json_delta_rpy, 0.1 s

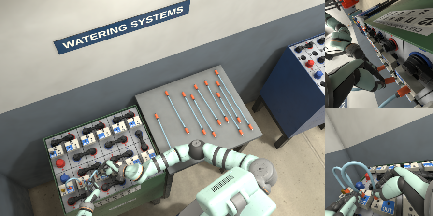R 554 275 942, 21 87 -45, 97 -23 0, 0, tips 12 31 105, 13 46 106, 5 39 52. L 547 333 938, 94 -10 -31, 11 99 0, 0, tips 10 -32 105, 13 -47 106, 6 -38 52. Base. Camera 94 302 2394, 33 -29 -90, -63 -78 2

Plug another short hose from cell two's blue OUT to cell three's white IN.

{"left": {"position": {"x": -0.7, "y": -0.2, "z": -0.1}}}
